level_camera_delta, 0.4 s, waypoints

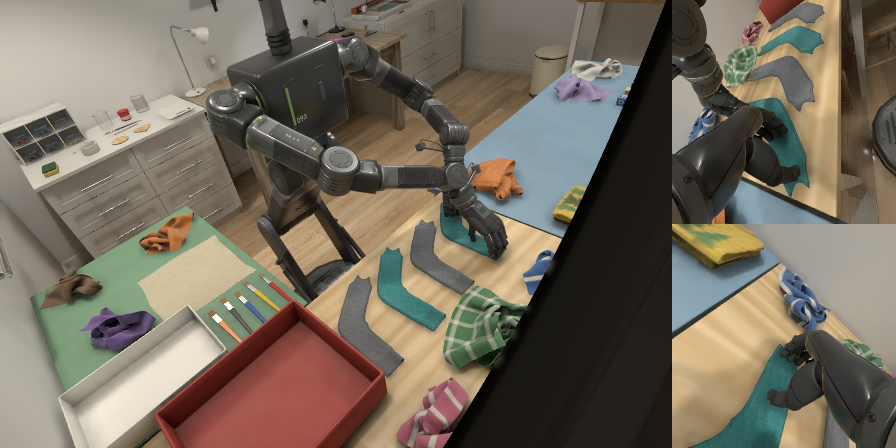R 287 803 791, 0 100 -1, 72 -1 -69, 56, tips 15 11 124, 21 82 126, 4 82 126, -12 83 122, -27 85 109. L 224 803 973, 0 100 -1, 20 1 98, 56, tips 15 -11 124, 21 -82 125, 4 -83 125, -12 -83 122, -27 -85 109. Base. Camera 1619, -11 64 76, 99 17 0

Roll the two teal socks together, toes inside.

R497503503500500500445t503543489i499477496m500485497r500491500l500491500 L499502497500500500444t503457488i500525496m500515497r500509500l500510500 B500500500
